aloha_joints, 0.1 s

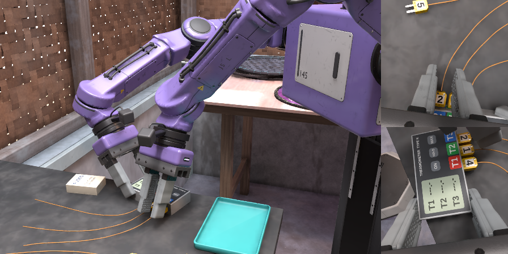R joints 92 0 54 38 7 -92 103, 568 35 21, -36 49 -79, 81 59 0, 64. L joints 130 4 27 98 94 50 94, 568 152 31, 35 25 -90, 59 -81 0, 23. Torso joints 672. Camera 684 780 437, -27 -89 -36, -96 30 0
[2.268, 0.065, 0.469, 1.710, 1.633, 0.880, 1.646, 0.25, 1.611, -0.007, 0.950, 0.672, 0.117, -1.602, 1.791, 0.68, 0.672]

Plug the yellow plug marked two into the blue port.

[2.268, 0.065, 0.469, 1.710, 1.633, 0.880, 1.646, 0.25, 1.610, -0.008, 0.951, 0.669, 0.118, -1.604, 1.791, 0.89, 0.672]
